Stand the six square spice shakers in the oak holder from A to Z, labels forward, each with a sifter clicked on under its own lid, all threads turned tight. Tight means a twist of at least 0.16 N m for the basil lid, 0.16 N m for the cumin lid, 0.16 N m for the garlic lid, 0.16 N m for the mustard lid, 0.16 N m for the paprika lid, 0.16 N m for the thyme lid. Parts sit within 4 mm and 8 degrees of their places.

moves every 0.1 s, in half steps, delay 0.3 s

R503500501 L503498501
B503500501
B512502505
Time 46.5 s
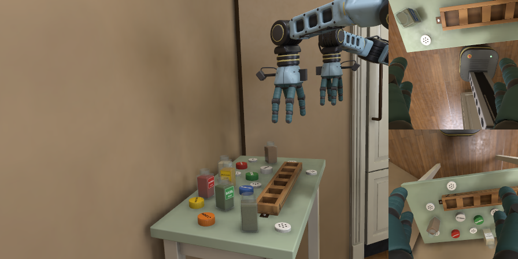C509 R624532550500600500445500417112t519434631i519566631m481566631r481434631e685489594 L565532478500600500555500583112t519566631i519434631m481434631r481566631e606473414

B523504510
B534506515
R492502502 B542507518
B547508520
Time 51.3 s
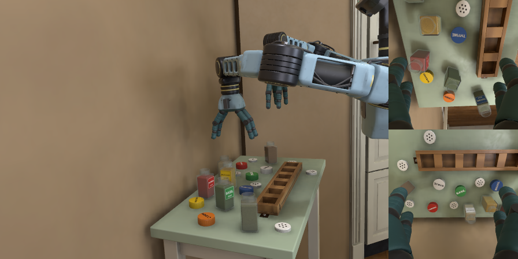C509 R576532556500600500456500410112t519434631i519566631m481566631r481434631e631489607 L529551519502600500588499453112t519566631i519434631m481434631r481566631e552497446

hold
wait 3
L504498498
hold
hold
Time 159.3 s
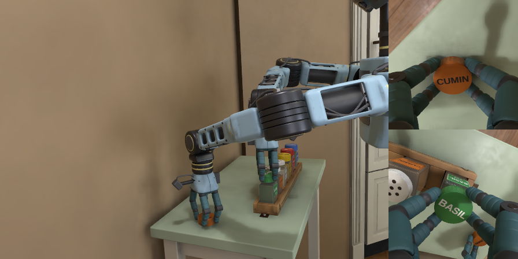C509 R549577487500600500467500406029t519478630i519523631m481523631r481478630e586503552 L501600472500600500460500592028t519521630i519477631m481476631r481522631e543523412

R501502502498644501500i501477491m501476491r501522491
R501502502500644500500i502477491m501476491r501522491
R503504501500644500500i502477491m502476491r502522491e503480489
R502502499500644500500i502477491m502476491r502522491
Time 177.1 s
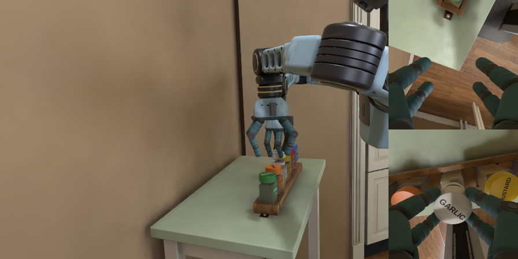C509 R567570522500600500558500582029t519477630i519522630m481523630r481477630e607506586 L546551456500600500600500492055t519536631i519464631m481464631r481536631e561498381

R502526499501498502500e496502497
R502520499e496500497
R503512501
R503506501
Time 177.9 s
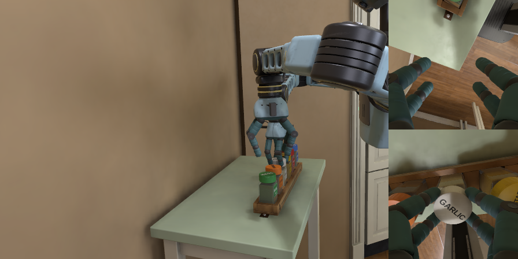C509 R567577522500600500557500582029t519477630i519522630m481522630r481477630e606507586 L546551456500600500600500492055t519536631i519464631m481464631r481536631e561498381

R503504501500592500500
R503504501500616500500e500496500
R503504501500632500500
R503504501500640500500
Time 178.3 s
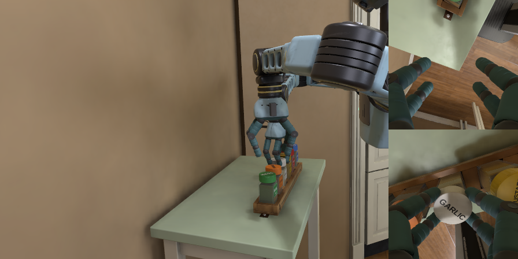C509 R567577522500600501579500562029t519477630i519522630m481523630r481477630e606508586 L546551456500600500600500492055t519536631i519464631m481464631r481536631e561498381

R503504501500644500500
R503504501500644500500e500496500
R501504502500644500500
R501504502500644500500
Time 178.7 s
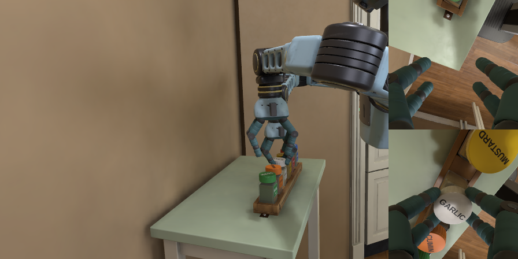C509 R567577522500600500598500483029t519477630i519522630m481523630r481477630e606507586 L546551456500600500600500492055t519536631i519464631m481464631r481536631e561498381

R501504502500644500500e500494500
R503504501500644500500
R503504501500644500500
R503504501500644500500e501496502
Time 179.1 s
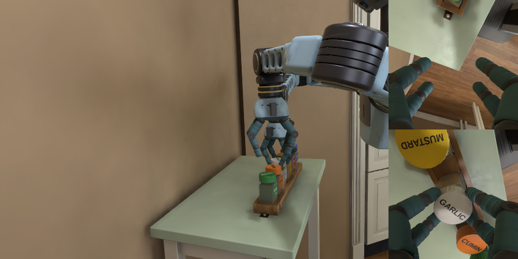C509 R566577522500600500548500412029t519477630i519522630m481523630r481477630e606506586 L546551456500600500600500492055t519536631i519464631m481464631r481536631e561498381

R503504501500644500500
R503504501500644500500
R504504503500644500500e500498500
R504504503500644500500
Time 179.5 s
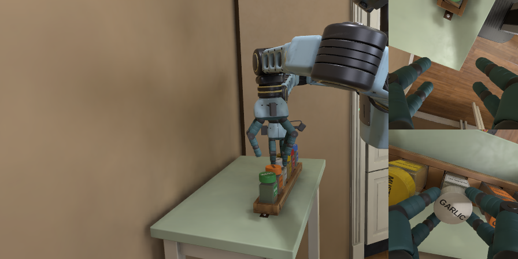C509 R566577522500600500462500407029t519477630i519522630m481523630r481477630e605505585 L546551456500600500600500492055t519536631i519464631m481464631r481536631e561498381

R504504503500646500500e499494498
R503504501500646500500
R503504501500644500500t499513496r501523490e498494496
R503504501500644500500
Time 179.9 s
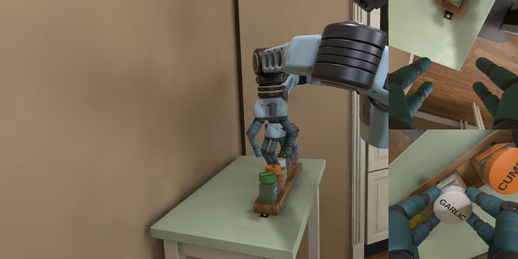C509 R566577522500600500404500472029t519477630i519522630m481523630r481477630e606505585 L546551456500600500600500492055t519536631i519464631m481464631r481536631e561498381

R503504501500644500500
R503504501500644500500e498494496 L503498501
R503504501500644500500
R503504501500642500500
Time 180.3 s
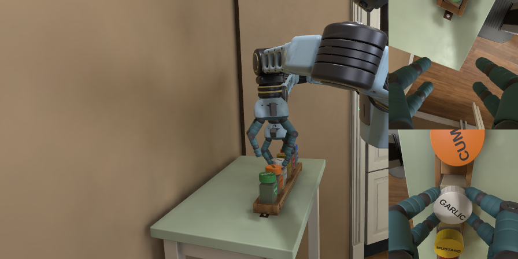C509 R566578522500600500418500557029t519477630i519522630m481523630r481477630e605504585 L546551456500600500600500492055t519536631i519464631m481464631r481536631e561498381

R503504501500628500500e498492496
R503504501500606500500
R503502501500574500500
R503502501500548500500
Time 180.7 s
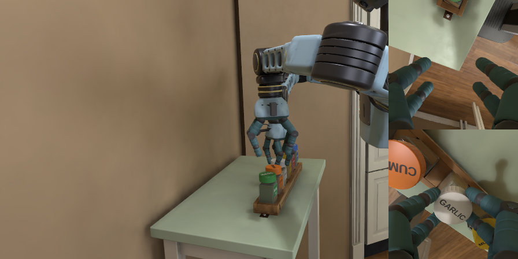C509 R566578522500600500491500600029t519477630i519522630m481523630r481477630e605503585 L547551456500600500600500492055t519536631i519464631m481464631r481536631e561498381

R504502500500530500500
R511506483498518496500e490428460
R507504492499520498500e497344409
R501504502500532500500e503334392
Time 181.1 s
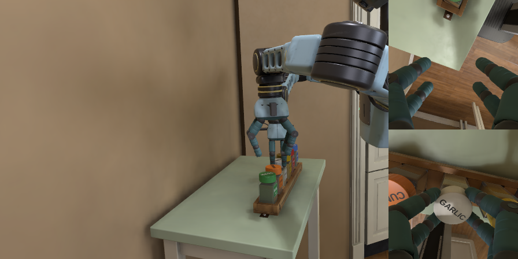C509 R566578522500600500527500596029t519477630i519522630m481523630r481477630e605502584 L546551456500600500600500492055t519536631i519464631m481464631r481536631e561498381

R498504508501542502500e511368390
R500502504500544500500e511408397
R499502503500542500500e509432402
R501502502500536500500e506458426
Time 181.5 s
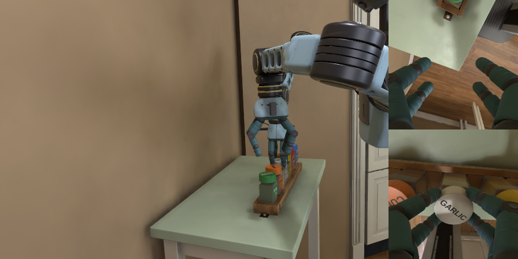C509 R567578522500600500542500591029t519478629i519523630m481524631r481478629e606476568 L547551456500600500600500492055t519536631i519464631m481464631r481536631e561498381

R501502502501526502500e503476451
R503502501501520502500e502484465
R503500501500496500500e498506510
Rt500512497m500476491r500521492e495512521
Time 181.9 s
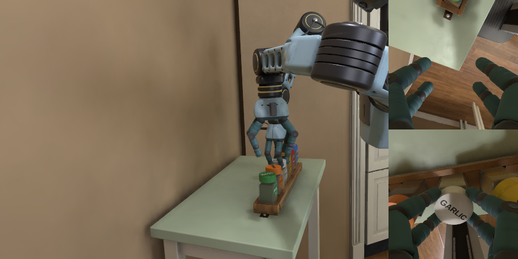C509 R567578522500600500560499580029t518478630i519523630m481524631r481478629e607467555 L546551456500600500600500492055t519536631i519464631m481464631r481536631e561498381

hold
hold
hold
Rt500507498i500486496m500485495r500514495
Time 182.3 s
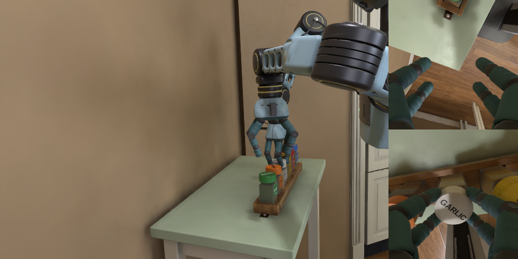C509 R566578522500600500559499581029t519478630i519523630m481523630r481478630e607467556 L546551456500600500600500492055t519536631i519464631m481464631r481536631e561498381

R503500501t500501500i500498500m500497500r500502500
R503494501500492500500t500498500i500502500m500502500r500498500
R503488501500478500500t500496500i500504500m500504500r500496500
R503470501500446500500t500492500i500508500m500508500r500492500
R504452500500416500500t500488501i500511500m500511500r500488501
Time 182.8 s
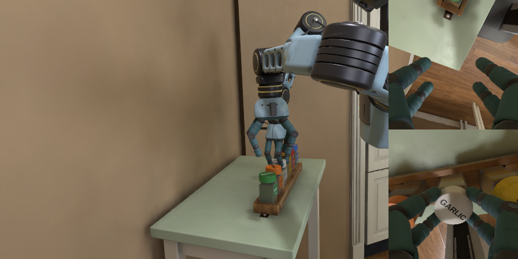C509 R567578522500600500559499581031t519477630i519524631m481524631r481476630e607467556 L546551456500600500600500492055t519536631i519464631m481464631r481536631e561498381

R514436501500388500500t500491501m500509500r500491501e532504556
R528430501500374500500i500505500m500505500r500495501e541504560
R547424500500368500500e550504564
R565424499500368500500e555506566
